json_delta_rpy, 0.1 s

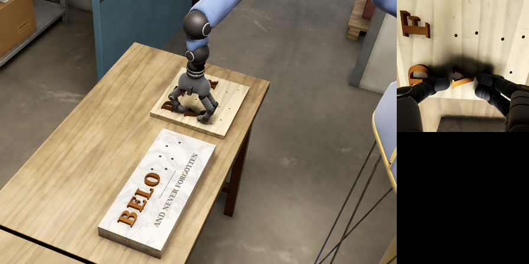R 669 -416 9, 0 0 -100, -94 34 0, 50, tips 0 -37 161, 15 36 163, -15 36 162. Base. Camera 715 916 1182, -4 -73 -69, -100 -2 8

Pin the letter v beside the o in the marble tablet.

{"arm": {"grip": 0.18, "thumb": {"thumb_x": 0.0, "thumb_y": 4.0, "thumb_z": 0.0}, "index": {"index_x": 0.0, "index_y": -4.0, "index_z": 0.0}, "middle": {"middle_x": 0.0, "middle_y": -4.0, "middle_z": 0.0}}}
